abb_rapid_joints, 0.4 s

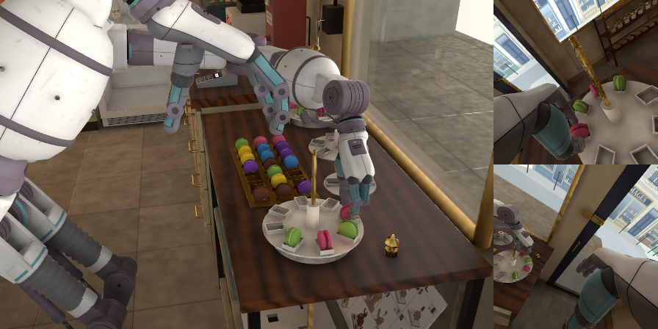R joints 56 80 23 114 87 -107 20, 503 -547 1302, -1 0 -100, 100 1 -1, 119, tips 21 -14 152, 30 130 154, 6 130 155. L joints 110 11 -87 76 93 -54 -19, 769 -230 939, 0 0 -100, -18 98 0, 16, tips 21 -32 153, 23 -82 155, 9 -55 83. Torso joints 426. Base. Camera 532 -1166 1563, 0 88 -47, 100 -2 -4
T_ROB_R: MoveAbsJ [56.1,79.7,23.1,113.9,86.6,-106.9,20.3], vmax, fine, tool0;
T_ROB_R: g_MoveTo 119.0;
T_ROB_R: Set_thumb [21.3,-13.6,151.9];
T_ROB_R: Set_index [29.9,129.6,153.6];
T_ROB_R: Set_middle [5.8,130.3,154.5];
T_ROB_L: MoveAbsJ [110.5,11.5,-86.6,76.2,93.5,-54.4,-19.1], vmax, fine, tool0;
T_ROB_L: g_MoveTo 15.6;
T_ROB_L: Set_thumb [21.3,-32.2,153.3];
T_ROB_L: Set_index [22.9,-81.8,155.1];
T_ROB_L: Set_middle [9.1,-54.6,82.9];
Set_torso [426.3];
Set_base [0.0,0.0,0.0];

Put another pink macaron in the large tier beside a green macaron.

T_ROB_R: MoveAbsJ [55.9,79.5,23.3,114.1,86.5,-107.1,20.3], vmax, fine, tool0;
T_ROB_R: Set_thumb [21.2,-13.5,151.9];
T_ROB_R: Set_index [30.0,129.5,153.6];
T_ROB_R: Set_middle [5.7,130.2,154.5];
T_ROB_L: MoveAbsJ [113.2,12.8,-85.7,78.3,95.1,-56.4,-17.7], vmax, fine, tool0;
T_ROB_L: g_MoveTo 15.4;
T_ROB_L: Set_thumb [21.3,-32.9,153.3];
T_ROB_L: Set_index [22.5,-82.3,155.0];
T_ROB_L: Set_middle [8.5,-55.1,89.6];
Set_torso [427.8];
